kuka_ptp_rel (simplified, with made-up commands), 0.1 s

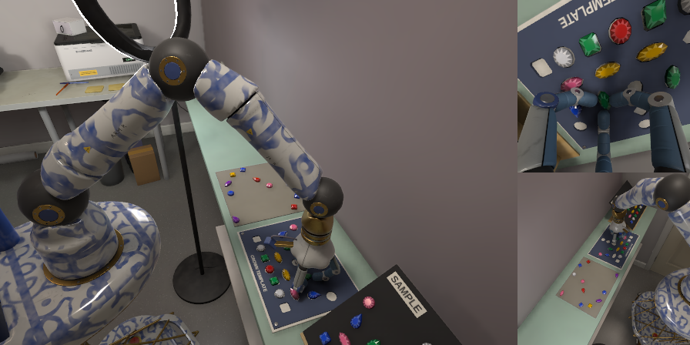R joints 26 44 -25 96 24 45 -75, 413 -346 845, 0 0 -100, 98 22 0, 20, tips 0 -19 132, 16 9 132, -16 9 132. Torso joints 524. Base. Camera 43 -568 1467, 55 58 -60, 73 -68 1

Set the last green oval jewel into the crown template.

PTP_REL {A1 -0.13, A2 -0.49, A3 -0.18, A4 0.02, A5 -0.25, A6 0.44, A7 0.17}
GRIP(22.5)
